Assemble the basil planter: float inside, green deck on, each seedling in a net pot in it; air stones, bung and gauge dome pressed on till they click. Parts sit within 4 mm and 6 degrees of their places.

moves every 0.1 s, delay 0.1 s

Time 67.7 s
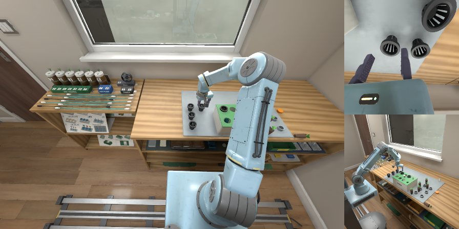C551 R552656395500600500406500466064e574554335

R500503500
R500501500
hold
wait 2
R500503503
R501506506
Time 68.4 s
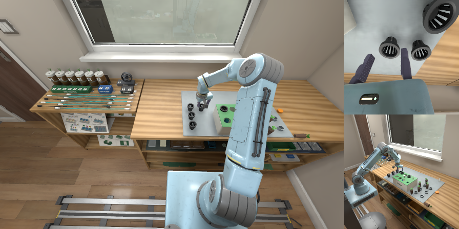C551 R552657395500600500406500466064e574555336

R501510506
R502511504
R502509502
R501505501
R500502500
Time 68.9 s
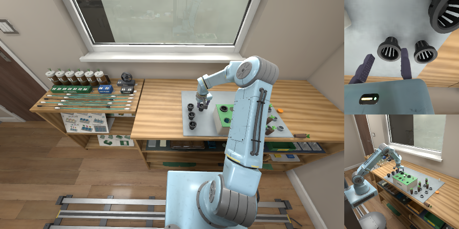C551 R553662398499600500406499466064e574559339

hold
hold
R500500500500500499478
hold
hold
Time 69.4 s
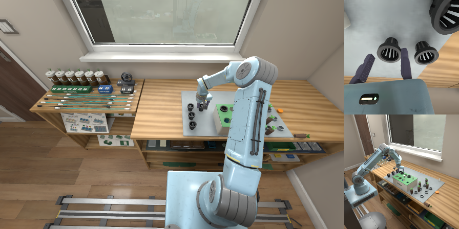C551 R553662398500600500406500466061e574559339

hold
hold
hold
hold
R500500500500500500495
hold
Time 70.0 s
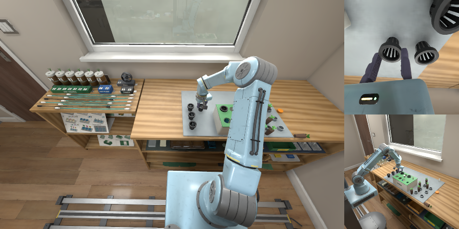C551 R553662398500600500406500466045e573559339

hold
hold
hold
R500495500
R500488500
R502478499500499500500
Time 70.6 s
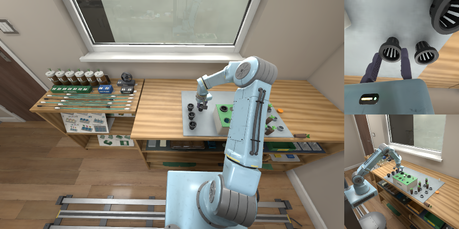C551 R553661398500600500406500466045e573558338

R505469498500498500500
R511461495500497500500
R518459491500494501500
R527463488500491501500
R535468485500489500500
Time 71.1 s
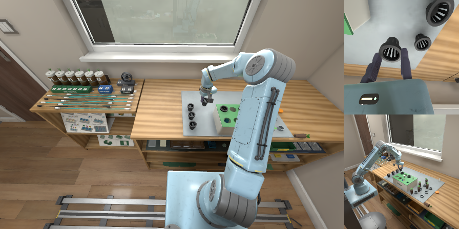C551 R558644396500600500408500461045e576549330

R540473482500488500500e523484472
R541478481500487500500
R543480481500486500500
R542480482500486500500
R543483481500487500500
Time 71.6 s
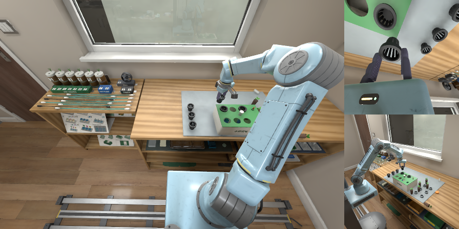C551 R579630386500600501420500441045e587540315

R542489481500487500500
R534503484500489500500
R524517489500492500500
R514522495
R506519498500499500500
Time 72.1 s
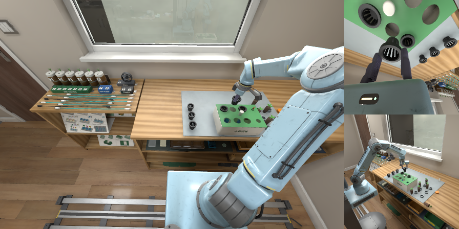C551 R599628377500600500435500424045e596539306

R501513499
R500507500
hold
R500501500
hold
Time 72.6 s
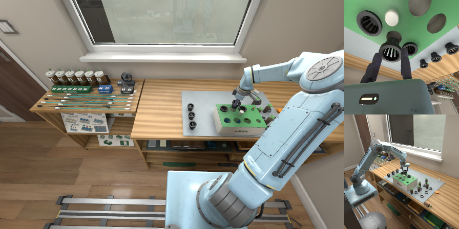C551 R601634377500600500435500424045e598541307

hold
hold
R499506500
R499512499
R500520500e508509506
R501524500
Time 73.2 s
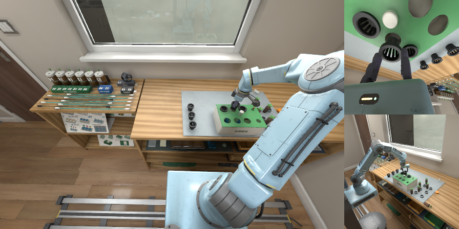C551 R600638376500600500435500424045e599542308

R501523500
R499517500
R500511500
R500507500
hold
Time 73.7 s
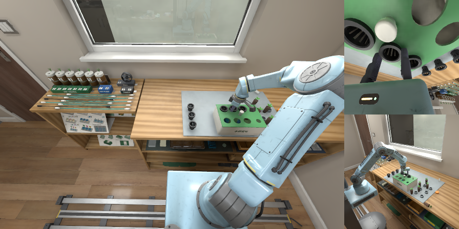C551 R600648377500600500435500424045e602547312

hold
R500501500500500500513
R500500500
R499500499
R498498499
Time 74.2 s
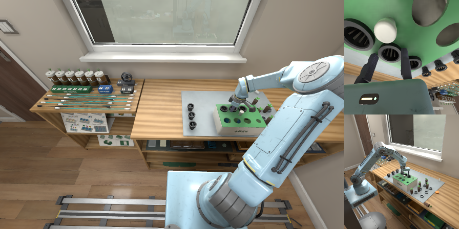C551 R600648376500600500435501424058e601547312

R499494499
R498489499500500500506
R490484497500503500500
R478483494500507500500
R463489490500510500500
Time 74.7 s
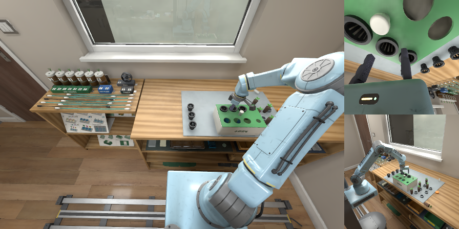C551 R597643375500600501433501426064e599544310

R453497487499513500500
R449501485499515500500
R448502485500515500500
R448501485500515500500e473490501
R449501485499515500500
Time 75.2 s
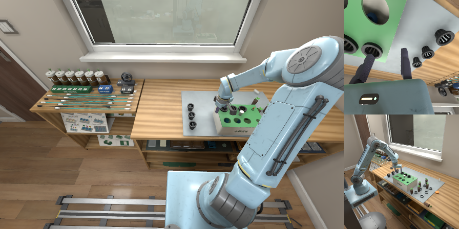C551 R571641368501600501416501446064e584535309

R449502485499515500500
R448502485500515500500
R449505486500515500500
R452509486500514500500
R460519489500512500500
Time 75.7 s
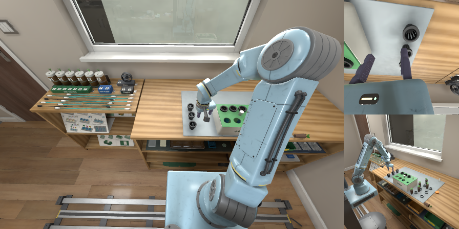C551 R543643360501600500404501472064e568531311

R472527492500509500500
R484528495499505501500
R493523498
R498516499500501500500
R499509499
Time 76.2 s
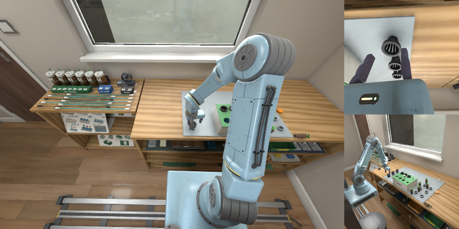C551 R532656356500600500402500483064e557536319

R500503500
hold
R500500500
hold
hold
R500503503
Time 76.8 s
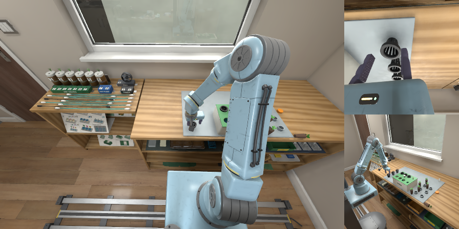C551 R532658356500600500401500483064e556537321

R500505506
R500509507
R501511505
R502509503
R502505501
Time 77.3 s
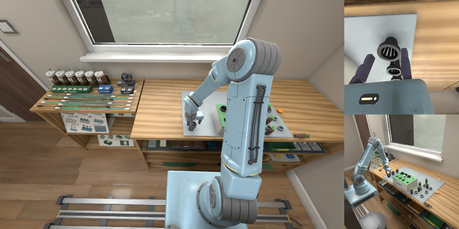C551 R532662359500600500401500483064e556540324

R501502500
hold
hold
R500500500500500500478
hold
hold
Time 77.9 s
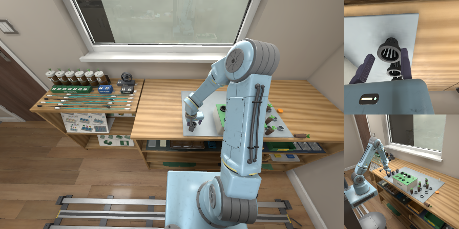C551 R532663359500600500401500483061e555541325

hold
hold
hold
R500500500500500500494
hold
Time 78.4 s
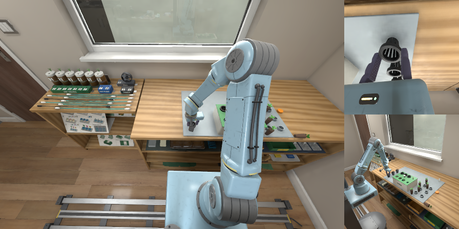C551 R532663359500600500401500483046e555541325

hold
hold
hold
R500495500
R500488500
R502478499e510488485
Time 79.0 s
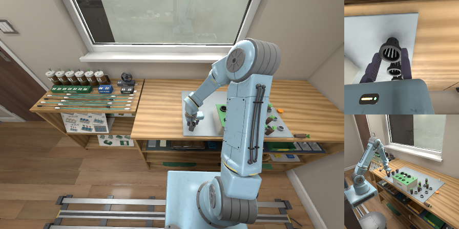C551 R532661359500600500401500483045e556541325

R505469500e514484478
R515462500
R525461500500501500500
R536469500500503500500
R543478500500503500500
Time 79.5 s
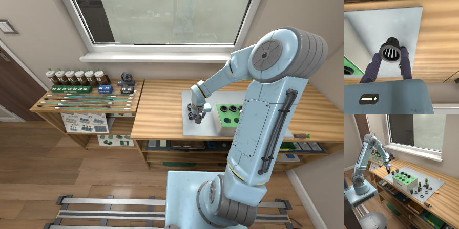C551 R540643359500600500401500484045e563532312

R549484500500503501500
R550488499500503500500
R551489499500503500500
R550489499500503500500
R550489500500503500500
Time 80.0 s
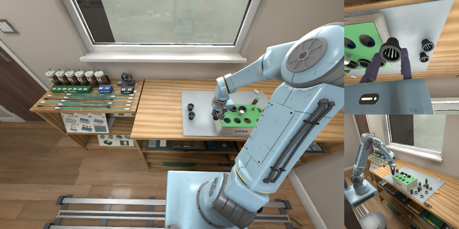C551 R567635358500600500400500490045e574528301

R551490500500503499500
R550490499500503500500e520502490
R550489499500503500500e521503491
R551489500500503500500
R549491500500503500500
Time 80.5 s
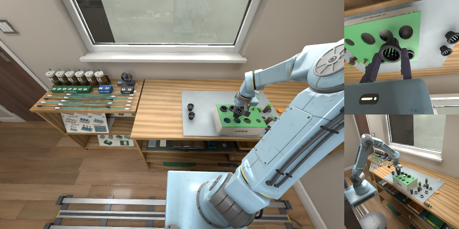C551 R595629358500600500400500496045e584528295

R542500500500503500500
R534509500
R521515500500502499500
R510517500
R502513500
